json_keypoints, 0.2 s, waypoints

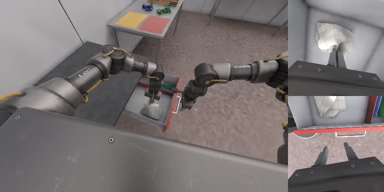R 427 -178 831, 0 0 -100, 100 0 0, 51. L 458 26 749, -13 1 -99, 17 99 -1, 4. Base. Head 12 60. Camera 115 14 1423, 49 10 -87, 21 -98 0
{"right": {"points": [427.2, -178.4, 951.2, 391.6, -177.9, 831.3, 462.3, -177.7, 831.2]}, "left": {"points": [473.1, 24.5, 868.1, 459.7, 37.9, 749.0, 455.7, 14.3, 749.2]}, "base": [0.0, 0.0, 0.000], "head": [0.210, 1.048]}

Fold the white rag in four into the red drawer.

{"right": {"points": [427.5, -178.2, 951.4, 392.0, -177.5, 831.5, 462.7, -178.1, 831.3]}, "left": {"points": [442.3, 30.3, 886.1, 419.8, 43.2, 768.5, 416.5, 23.4, 768.7]}, "base": [0.1, 0.0, -0.001]}
